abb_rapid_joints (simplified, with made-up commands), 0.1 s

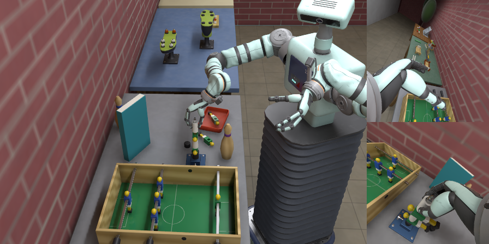R joints 70 31 -55 99 74 -113 136, 537 -26 217, 11 28 -96, 92 -40 -1, 18, tips 13 23 104, 20 54 105, 6 55 106. L joints -4 107 43 123 -140 89 -50, 441 386 534, 91 -33 -27, -25 -93 29, 81, tips 13 10 103, 18 -89 104, 3 -89 105. Torso joints 339. Base. Camera 958 1154 1185, -24 -76 -60, -95 32 -3
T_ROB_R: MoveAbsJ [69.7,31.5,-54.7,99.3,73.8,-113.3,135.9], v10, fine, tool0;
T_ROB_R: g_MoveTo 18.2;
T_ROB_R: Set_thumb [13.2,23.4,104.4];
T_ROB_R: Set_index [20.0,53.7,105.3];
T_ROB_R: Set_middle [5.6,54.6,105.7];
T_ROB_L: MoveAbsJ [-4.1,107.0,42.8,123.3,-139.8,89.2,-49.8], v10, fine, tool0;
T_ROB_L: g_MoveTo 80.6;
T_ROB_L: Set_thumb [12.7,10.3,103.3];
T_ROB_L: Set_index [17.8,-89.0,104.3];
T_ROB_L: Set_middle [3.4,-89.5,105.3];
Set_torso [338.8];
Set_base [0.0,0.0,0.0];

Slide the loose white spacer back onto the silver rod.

T_ROB_R: MoveAbsJ [68.3,31.2,-55.5,99.2,71.6,-111.8,135.5], v100, fine, tool0;
T_ROB_R: g_MoveTo 3.2;
T_ROB_R: Set_thumb [13.7,33.0,102.2];
T_ROB_R: Set_index [19.4,50.7,104.6];
T_ROB_R: Set_middle [5.1,47.7,102.7];
